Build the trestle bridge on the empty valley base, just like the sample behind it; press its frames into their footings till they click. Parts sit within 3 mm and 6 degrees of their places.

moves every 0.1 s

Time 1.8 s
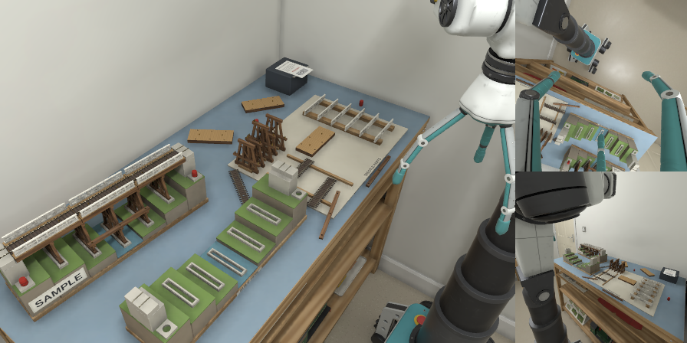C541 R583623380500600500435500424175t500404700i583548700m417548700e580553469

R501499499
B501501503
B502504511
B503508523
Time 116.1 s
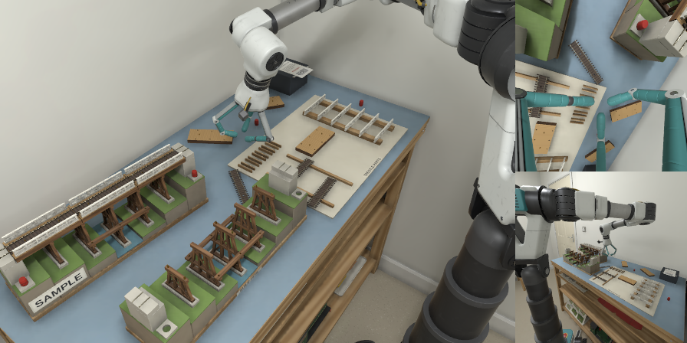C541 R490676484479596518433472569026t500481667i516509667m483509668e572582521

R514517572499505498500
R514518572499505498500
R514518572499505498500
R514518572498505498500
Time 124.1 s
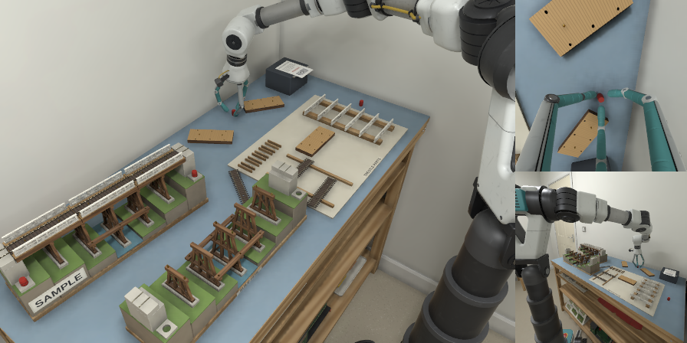C541 R482701558492598519462479590029t500482700i519511700m481512700e566591518

hold
hold
Rt500505500i496498501m503497501
hold
Rt500505500i496498501m504497501
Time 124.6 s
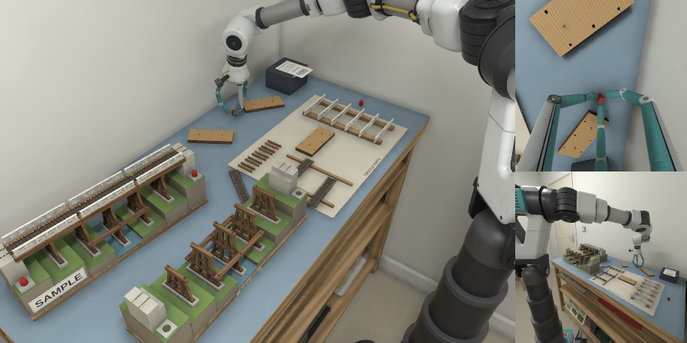C541 R482701558492598519462479590021t500487700i516509701m484509701e566591518

Rt500503500i495497500m506497500
Ri494496499m506497499
Ri494496499m507496499
hold
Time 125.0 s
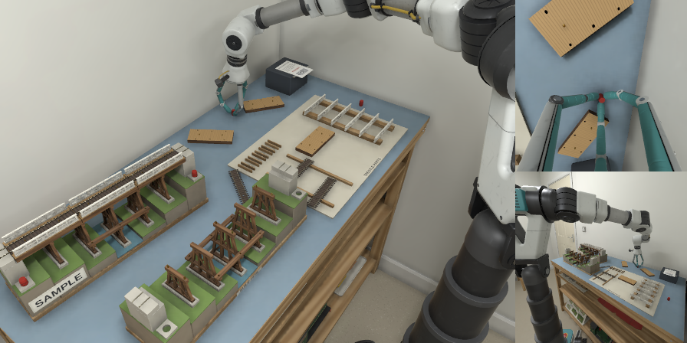C541 R482701558492598519462479590012t500488700i511506700m489506700e566591518

Ri493496498m507496498
Rt500501500i492497498m508496498
Rt500502500i491497497m509496497
Rt500504499i490497497m510497497
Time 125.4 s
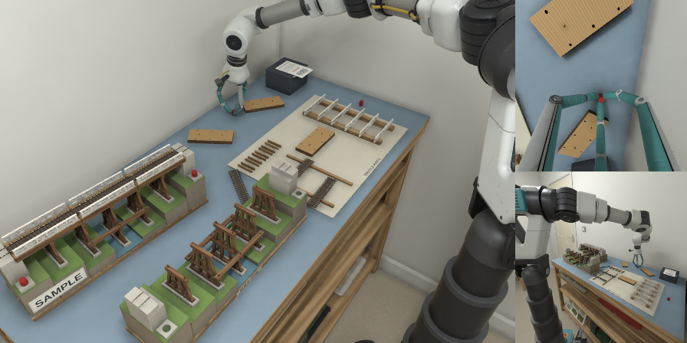C541 R482701558492598519462479590011t500488700i510505700m490505701e566591518

Ri490498497m510498497
Rt500506498m511499497
hold
R502495499
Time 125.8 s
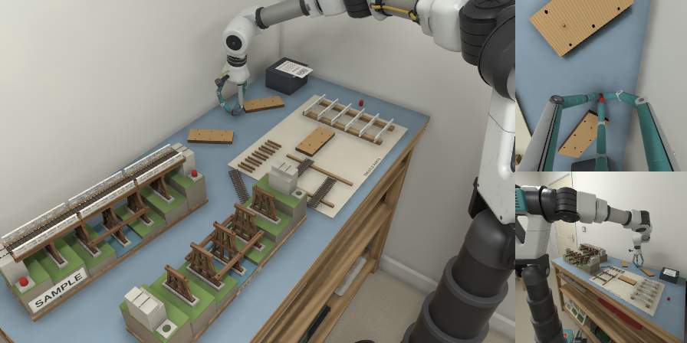C541 R482701558492598519462479590010t500490700i510506701m490507701e566591518

R502490498
R503483493
R506478485
R511475473500499500500
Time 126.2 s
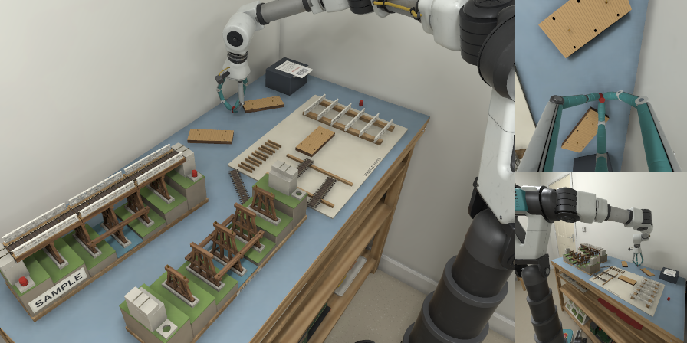C541 R483697555491598519462479590010t500490699i510506701m490507701e568589519

R515474462500498500500
R520473451500496500500
R523471443500495500500
R525470437500493499500
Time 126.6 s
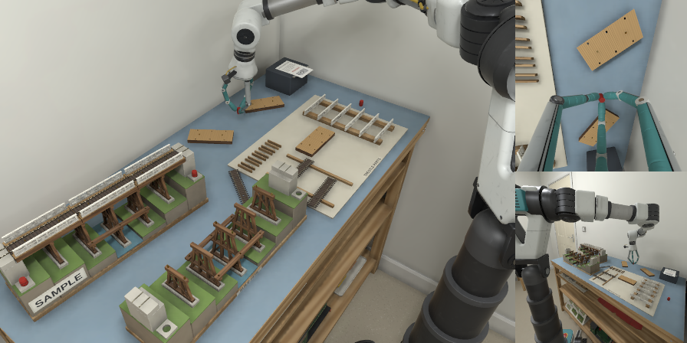C541 R488689541490598520458478588010t500490699i510506701m490507701e578584523

R526469435500492499500
R526469434499492499500
R527470434499492499500
R527470434499492499500
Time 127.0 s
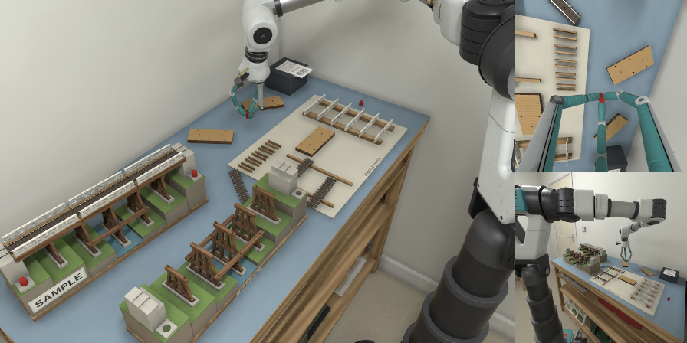C541 R496679520489598518451478584010t500490699i510506701m491507701e586581525

R527470434500491499500
R526469434500491500500
R526470434500491500500
R526470434499492499500
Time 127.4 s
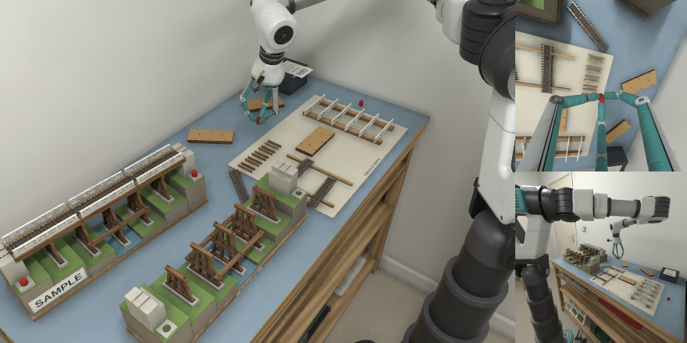C541 R504670499487598518443478579010t500490699i510506701m491507701e590579526

R526470434499492499500
R526470434499492499500
R526469434500492499500
R526470434500492499500
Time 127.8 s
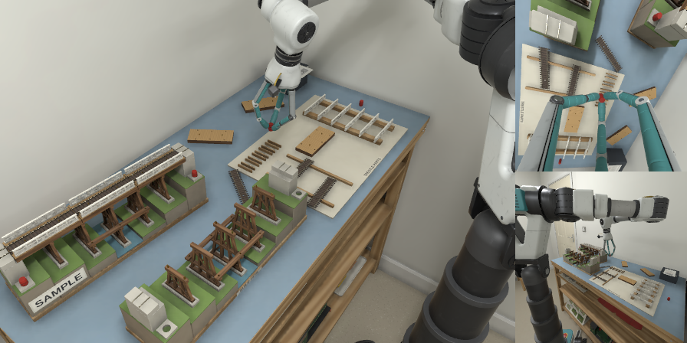C541 R511661478486598516436479574010t500490699i510506701m491507701e588579525

R526470434500491499500
R526471434500491500500
R527472433500491500500
R527475432500492500500
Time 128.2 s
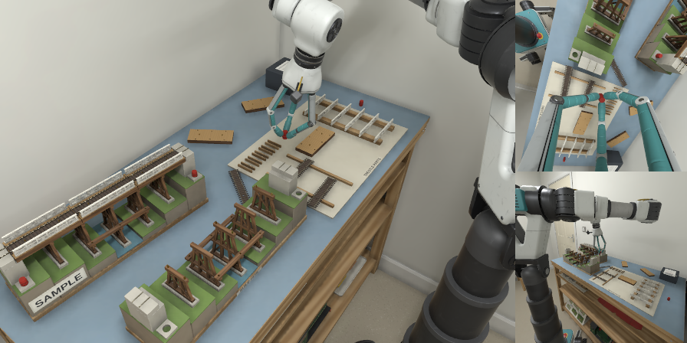C541 R519652457484598515429478567010t500490699i510506701m491507701e578580523

R527480431500492499500
R524496438500492499500
R519519452500493499500e459497481
R514541469500495499500e476500489
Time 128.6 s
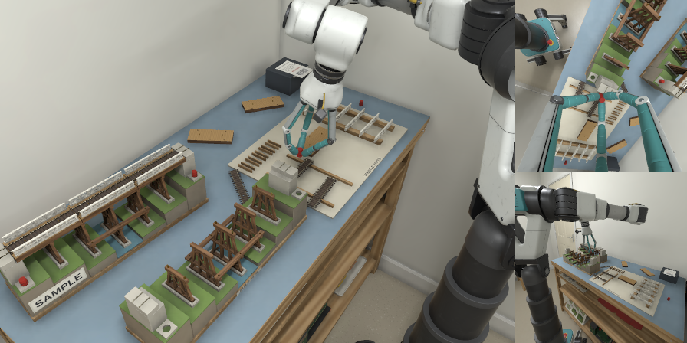C541 R526652439483598514423478561010t500490699i510506701m491507701e559582515

R509552484499497500500e492505495
R505554493499498500500e500514499
R503548498e504514501
R502539499e504512501
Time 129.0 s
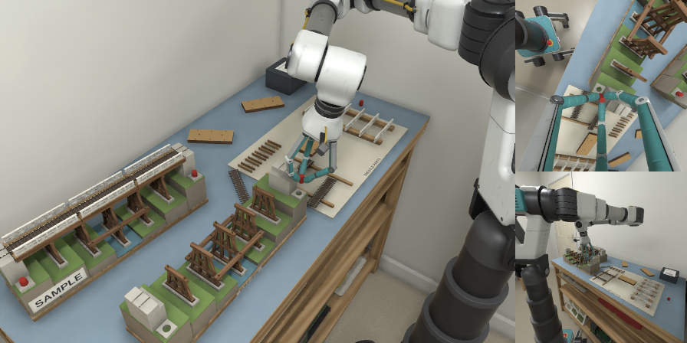C541 R527669436483598513422479559010t500490699i510506701m491507701e555585513

R501528499
R501518499
R501509499
hold
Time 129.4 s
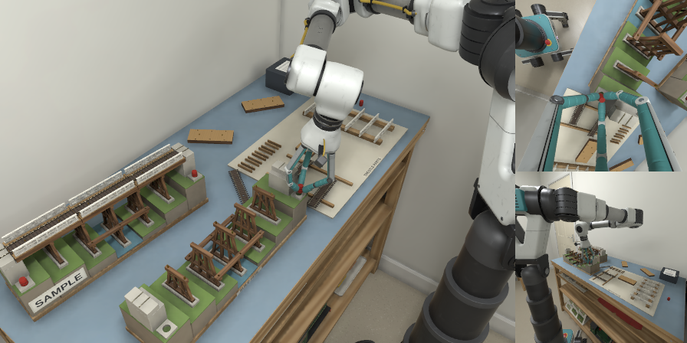C541 R527675436483598513422479559010t500490699i510506701m491507701e555587512

hold
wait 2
R501500499
R499502500
R499504501
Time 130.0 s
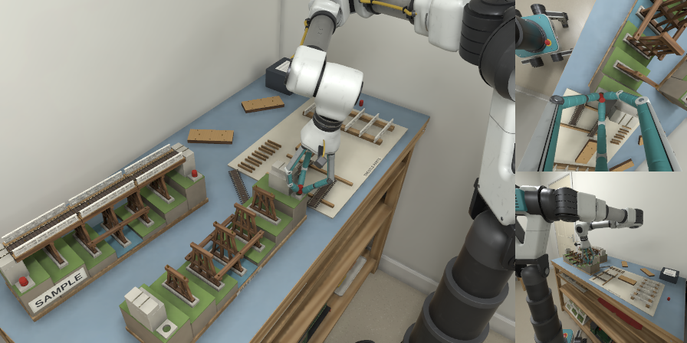C541 R527676437483598513422479559010t500490699i510506701m491507701e555587512

R499504501
R500503500
R501503499
R501503499
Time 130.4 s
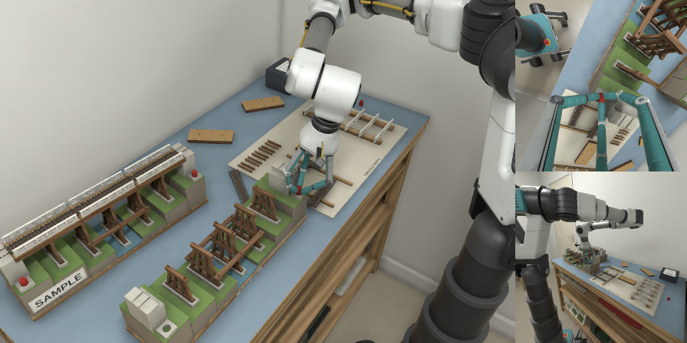C541 R526677437483598512422479559010t500490699i510506701m491507701e555588513

R501504498
R501504499
hold
hold
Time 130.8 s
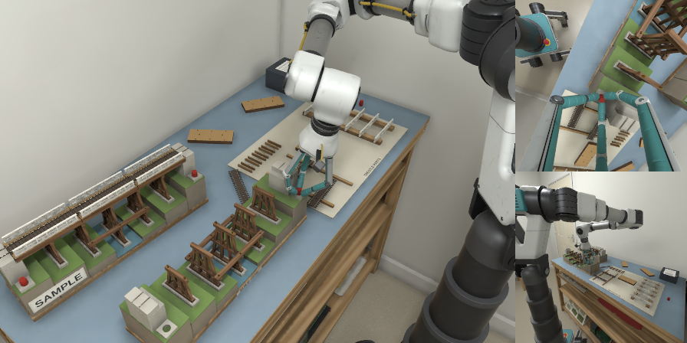C541 R526679437483598512422479559010t500490699i510506701m491507701e555588512

hold
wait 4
R501500499
hold
hold
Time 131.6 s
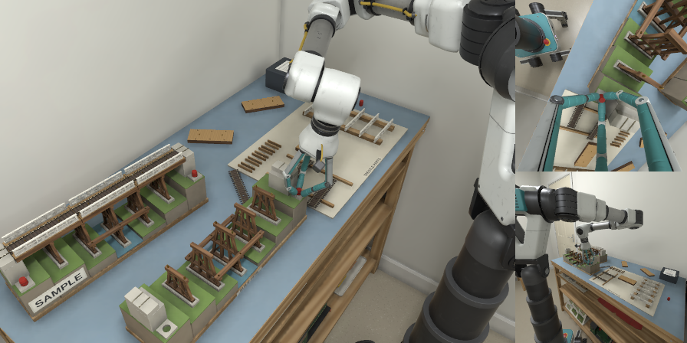C541 R526679437483598512422479559010t500490699i510506701m491507701e555589512

Rt500495500i505503500m495503500
Rt500496499i504502499m496502499
hold
Rt500498500i503502500m497501500
Ri502501500
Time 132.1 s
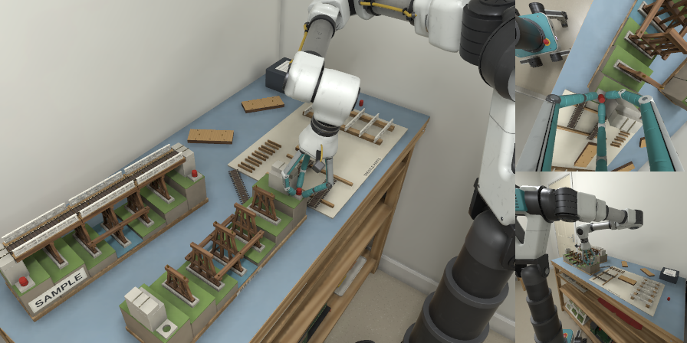C541 R526679437483598513422479559020t500485699i514509700m486509700e555589512

Rt500499501m498500500
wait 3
R501490499
R501481499
R501469499
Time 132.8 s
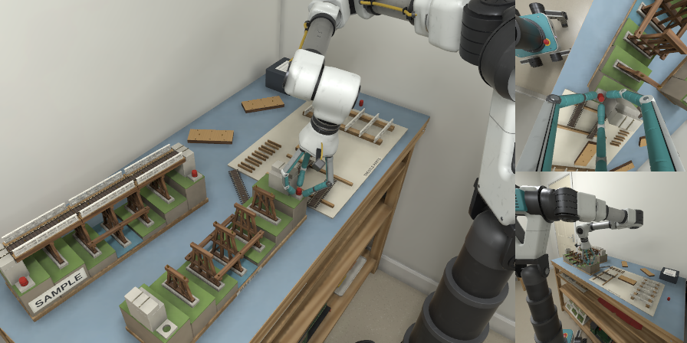C541 R526677437483598512422479559022t500485700i515509700m485509700e555588513

R503460500
R505451507500501500500
R510449517501503500500
R519464535501508500500
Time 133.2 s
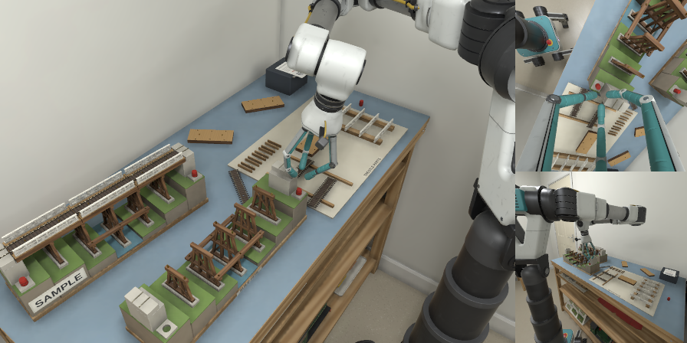C541 R527663439483598513423479560022t500485700i515509700m485509700e559583515

R526484550500512500500
R531502560500516500500
R534511564500518500500
R534515565501520500500
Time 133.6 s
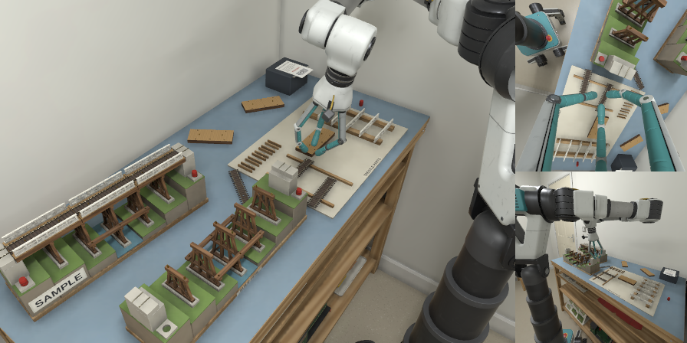C541 R536661456485598515433479571022t500485700i515509700m485509700e585579525

R533517565501521500500e600488509
R533517565501521500500e596486500
R532517565500521500500e592488493
R533517565500521500500e587485488
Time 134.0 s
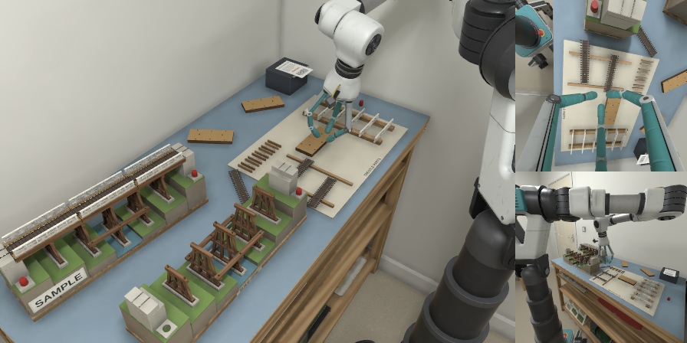C541 R546667478489598518450479584022t500485700i515509700m485509700e614575526

R533517566500521500500e577486483
R533517566501520500500e567487481
R533517565501520500500e559487481
R533517566501520500500e549489481
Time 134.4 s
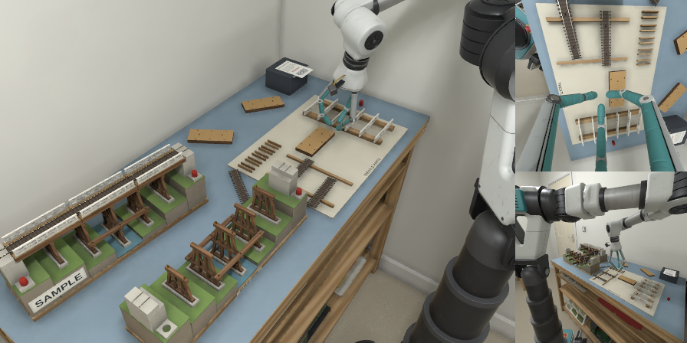C541 R557672499493598520470479593022t500485700i515509700m485509700e637571521

R533517566500521500500e541491482
R533517566500521500500e533494484
R532517566500521500500e528500486
R532517566501521500500e522501489
